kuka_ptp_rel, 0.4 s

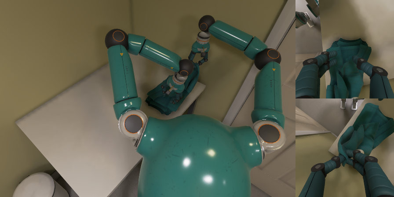R joints 135 43 -78 74 108 -100 -35, 554 -37 1005, 0 0 -100, -12 99 0, 0, tips 0 -6 142, 12 9 145, -12 8 145. L joints 151 55 -102 128 -72 79 153, 383 98 915, 14 21 -97, 52 81 25, 37, tips 0 28 146, 12 -27 147, -12 -27 147. Torso joints 361. Base. Camera -286 139 1646, 66 7 -75, 11 -99 1

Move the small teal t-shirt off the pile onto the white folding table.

L: PTP_REL {A1 -0.71, A2 -10.35, A3 -0.43, A4 -3.50, A5 -2.02, A6 0.23, A7 6.47}
L: GRIP(39.1)
L: SET_index({index_x 0.0, index_y -1.0, index_z 0.0})
L: SET_middle({middle_x 0.0, middle_y -1.0, middle_z 0.0})
